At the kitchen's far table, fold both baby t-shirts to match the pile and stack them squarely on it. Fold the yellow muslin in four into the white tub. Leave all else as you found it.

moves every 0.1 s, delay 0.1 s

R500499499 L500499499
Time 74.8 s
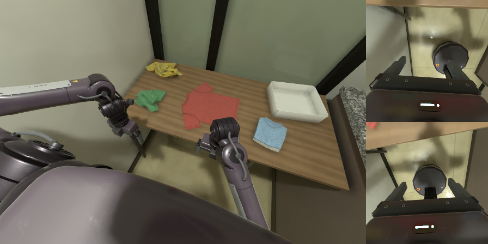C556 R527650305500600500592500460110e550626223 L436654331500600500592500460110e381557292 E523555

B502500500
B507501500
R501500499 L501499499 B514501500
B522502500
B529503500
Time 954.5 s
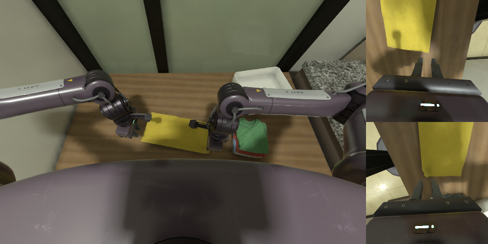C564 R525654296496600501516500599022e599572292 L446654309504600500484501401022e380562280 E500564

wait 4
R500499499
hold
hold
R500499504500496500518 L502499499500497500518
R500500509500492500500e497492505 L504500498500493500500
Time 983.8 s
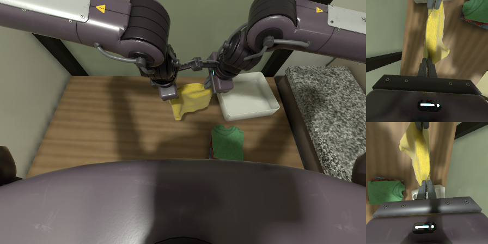C564 R518609337479592534484463592003e603541293 L488608332508592539516537409002e415517300 E500564

R501499499 B516440505
B516440504
B516441504
B515444504
B514448505
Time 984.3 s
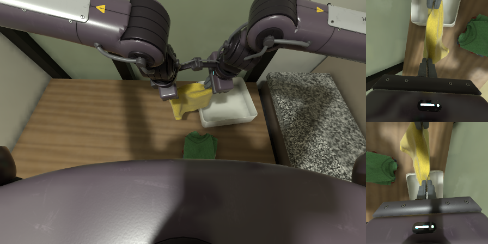C564 R518609337479592534484463592003e599541291 L487608332507592539516538409002e411517299 E500564

B512453504
B510458503
B509464503
B508471503
B506480502
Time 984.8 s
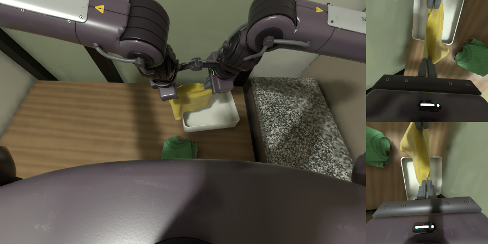C564 R518609337479592534484463591003e601541293 L487608331507592539516538409002e413517299 E500564

B503488501
hold
hold
hold
hold
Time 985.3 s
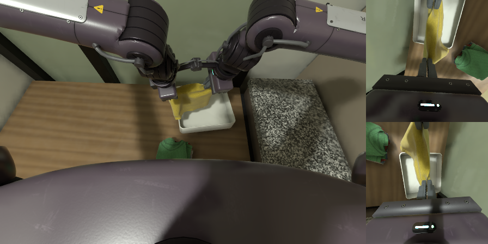C564 R518608337479592534484463591003e602541293 L487608331508592539516538409002e414517299 E500564

hold
hold
hold
hold
hold
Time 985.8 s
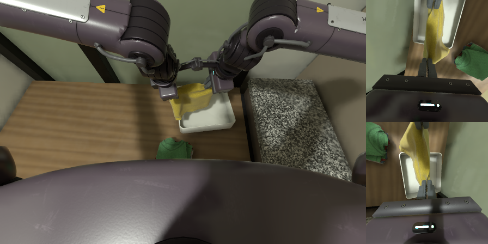C564 R518609337479592534484463592003e602541292 L487608332507592539516537409002e414517299 E500564

hold
hold
hold
hold
R505501500500501499500 L505502500500500501500
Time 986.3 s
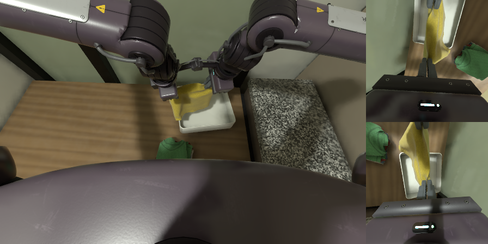C564 R518609337479592534484463592003e602541292 L487608332508592539516538409002e414517299 E500564

R511503500500501498500e504496496 L510504501
R515505501500502498500e505492494 L514505502499500502500
R517505502500502498500e505495494 L516505502499501502500
R519505502500502497500 L517506503499501502500
R519506501500502497500 L517507504499501502500
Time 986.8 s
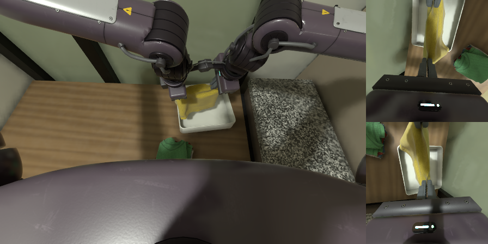C564 R526611338484593534486464592003e605539289 L495611333505593537514536408002e424518303 E500564

R519506501499503497500 L517507503499500502500
R519506502499503497500 L517506503499500502500
R518506502500502497500 L517506503499501502500
R516505502500502497500 L516506502499501502500
R514504501500502498500 L513505502499500502500
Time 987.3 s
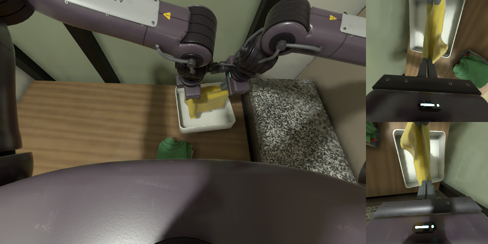C564 R537615340491594534488465593003e609541286 L505615336501594535512535407002e437521306 E500564

R511503500500502498500 L510504501
R506501500 L505502500500500501500
hold
hold
hold
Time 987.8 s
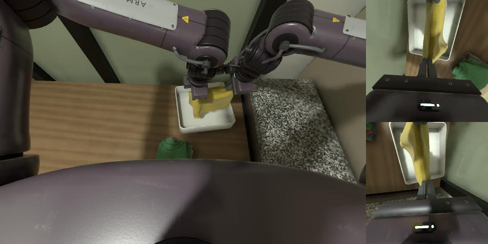C564 R540616340493594534489466593003e610541284 L508616336499594534511534407002e441522307 E500564

hold
hold
hold
hold
hold
hold
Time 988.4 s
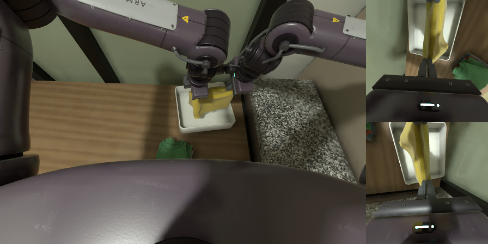C564 R540616340493594534489466593003e610541284 L508616336499594534511534407002e441522307 E500564

R498500494 L498500495499500500500
R499500490499500500500 L498500491
R499501488498500499500e500496499 L499501488498500500500e500499500
R499501488498500499500e499493500 L499501488e499499500
R498501488498500500500e500494499 L499501488498500500500
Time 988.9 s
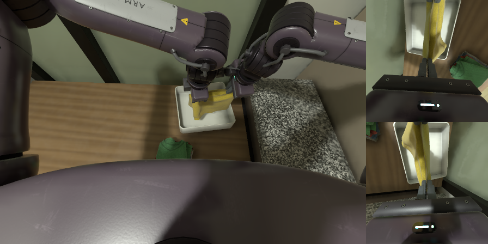C564 R540617336493595532489468594003e610540284 L508617332499595532511532406002e441521307 E500564

R499501488498500500500e501495498 L499501488498500499500
R499502487498500499500e500497500 L499502487498500499500
R499502486498500499500 L499502486498500500500
R499502486498500500500 L500502486498500500500e503498499
R500503486498500500500 L500503485497500500500e503495498
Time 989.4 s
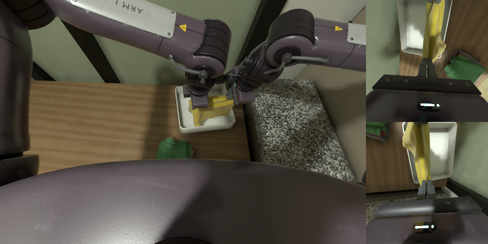C564 R540618329493596528489471595003e611539283 L508618326500596528512528405002e441521307 E500564

R500503485497500500500 L500503485497501500500e503495498
R500503485497500499500e500495499 L500503485e502496499
R499503485498500499500e499492499 L499503484498500500500e502499500
R499503484498500500500e501495498 L499503484497500499500e501501500
R500503482497500500500 L500504482497500499500
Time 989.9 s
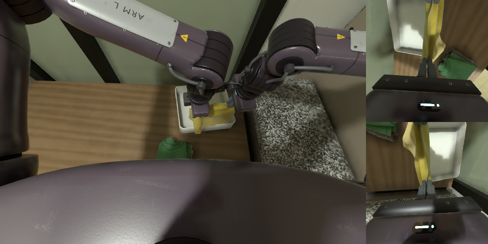C564 R540620322494597523489476596003e612537281 L509620318501597524511523403002e442520306 E500564

R501504481497500499500 L501504481497500500500
R502505480497500499500 L502504481497500500500
R502505481497500500500 L502505482
R501506485497500500500 L501506485498500500500
R500507488 L500507488497500500500
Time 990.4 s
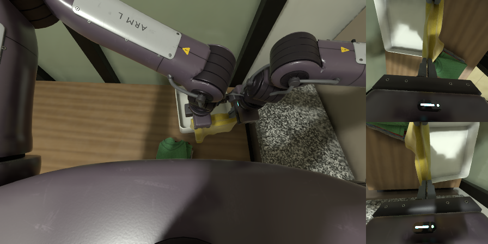C564 R541623313494598518489481598003e613539280 L510623309501598519511519402002e444522307 E500564

R500510493498500499500 L499511493497500499500
R500514496498500499500 L499515496498500499500
R499517497498500500500 L499517497498500500500
R499518497498500500500 L499518497498500500500
R500516499 L500515499
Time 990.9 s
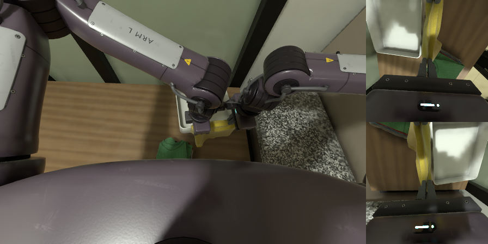C564 R542631310495599514489485598003e613541281 L510631306501599515512514402002e445527308 E500564

R499512501 L499512501
R498509506 L497510506e497511503
R497507511e494500508 L497508511e495510503
R496506515e492499509 L496506516e495506502
R497506518e492500509 L496506518e497503501
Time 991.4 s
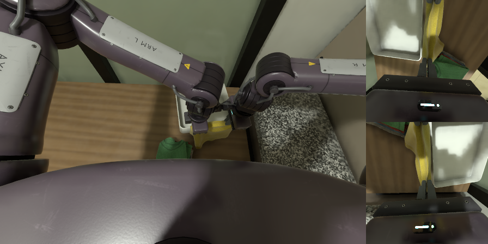C564 R541637315495599514488485598003e610544285 L509637312502599514512514402002e444533310 E500564

R497506519e491503510 L497506519
R497505519500500500500e492507509 L497506519
R497506518 L497507518
R497507516 L497507516
R497507515 L497507515
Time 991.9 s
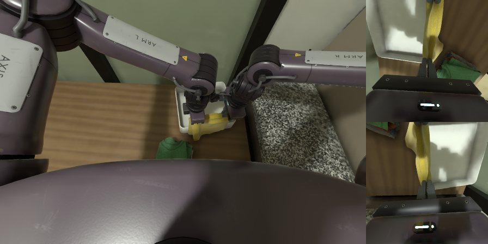C564 R540641326495599513488486598003e606545289 L508641322502599514512514402002e443534310 E500564

R497508514501500500500 L497508513
R497509513 L497509513501500500500
R498509512501500500500 L498509513e504504501
R497508513 L497509513501500500500
R498509512501500500500 L497509512
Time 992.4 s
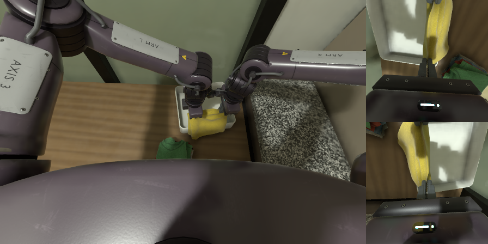C564 R539647334495599515488485598003e603548292 L507647330501599515512515402002e444538311 E500564

R498509512502500500500 L497509511501500500500
R497508512 L498508512
R498509511 L498509511501500500500
R498509511501500500500 L498509511
R498508511 L497508511502500500500
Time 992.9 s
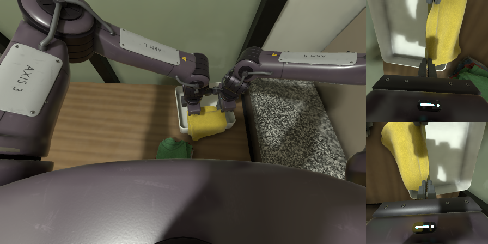C564 R538652340495599516488483598003e600550295 L507652336501599516512516402002e445541311 E500564

R498508510501500500500 L497508510
R497508509502500500500 L498509509
R498508509 L498508510502500500500
R498508509501500500500 L498508509
R498508509501500500500 L498508508
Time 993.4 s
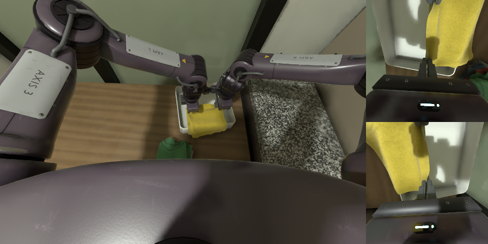C564 R538657346494598518488481598003e597553297 L506657342501598519512519402002e447544311 E500564

R498507509502500500500 L498508508501500500500
R498507508 L498507508502500500500
R498507507501500500500 L498507507e501512501
R498507507502500500500 L497507507501500500500e500514500
R498507507 L497507507501500500500e501513500
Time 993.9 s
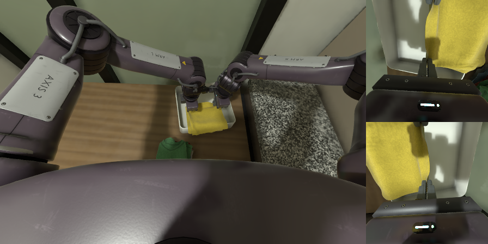C564 R537661351494598520488479597003e594556299 L505661347501598521512520403002e448548311 E500564

R499506506 L498506507e500511499
R499506505501500500500 L499507505501500500500
R499505506 L498505505502500500500
L498503502
hold
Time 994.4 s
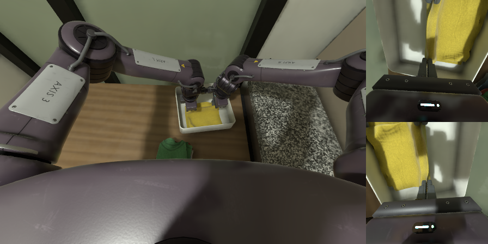C564 R537666355494597522488478597003e591559300 L505666351501597523511523403002e448555311 E500564

L499499499
R499499499
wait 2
R499501501 L499502501
R499504504501500500500 L499504504e502510499
R499506506 L499505505501500500500e501513499
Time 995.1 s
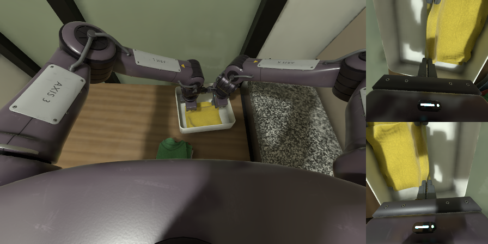C564 R536667356494597522488477597003e590560300 L505667352501597523511523403002e448556311 E500564

R500506506501500500500 L499506506e504513499
R500506507 L499507507501500500500
R499507507502500500500 L500507507502500500500
R499507508 L499508507
R499507508501501500500 L499508508501500500500e507514497
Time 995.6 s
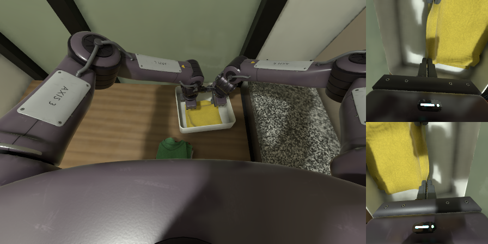C564 R537669360494597524488475596003e588561301 L505669356500597525512524404002e450559310 E500564

R499507509501501501500 L498507509501500500500e506515497
R498508509 L498508509e506513496
R499508508501500500500 L498508508501500500500e507512496
R498507508 L498506508502500500500
R498505507501500500500 L498506507
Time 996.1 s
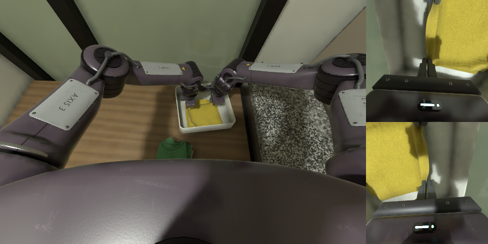C564 R536675365493596526489474596003e583565303 L505675361500597526512526404002e452567308 E500564

R498505506 L498505507
R498505506501500500500 L498505506e506512495
R499504505 L498504504e505512496
R500503502 L497503502
hold
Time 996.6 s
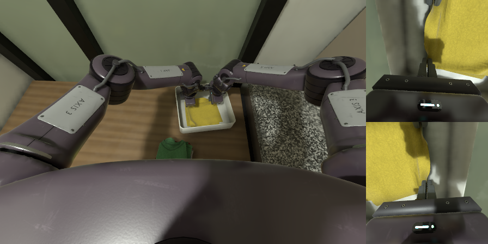C564 R536678369493596527489473596003e580567304 L504678365500596527512527404002e454570307 E500564

hold
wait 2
R499499499
R499499499500500499506 L498499499500500500510
R499498500 L498499500500500500506
R499498501500500500510 L498499501500500500510
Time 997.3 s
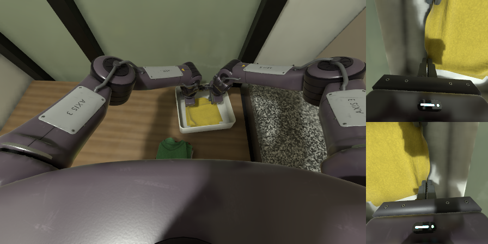C564 R536678369493596527489473596003e580567304 L504678366500596527512527404002e454570307 E500564

R499499502 L499499501
R499499502501500500504 L499498501500500500515
R499498502 L499498501
R499498501500500500505 L498498501501500500515
R499498501 L498499501
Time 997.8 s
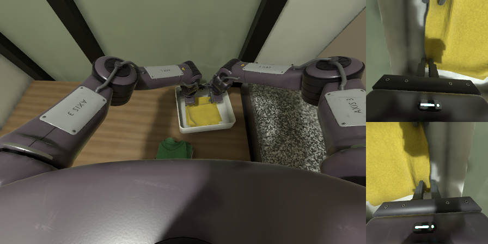C564 R535678371493596527489472595017e579567304 L504678367500596527512527404015e455571307 E500564

R499498501 L498498501500500500500
L499498500
hold
hold
R499499499
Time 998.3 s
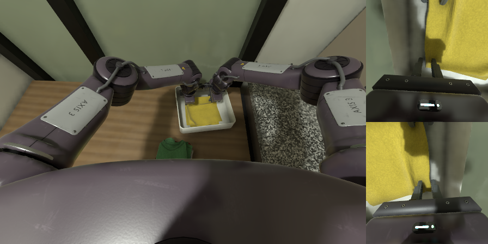C564 R535677372493596527489472596022e579567304 L504678368500596527511527404022e456571307 E500564

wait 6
L498499498
hold
hold
R499499500 L499498500
R499497505 L498497504501500500500
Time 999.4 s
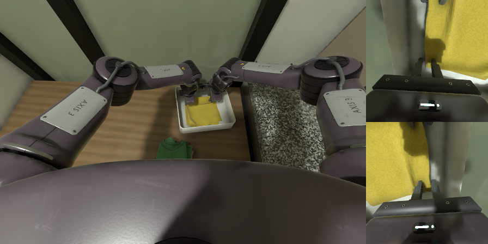C564 R535678372493596527489472595022e579568304 L504677368500596527511527404022e456571307 E500564

R499496509501499500500 L498495509
R498494508502499500500 L498494508502500500500
R499491505 L498492504
R499487502e496492503 L498487501
R499484499 L498483499
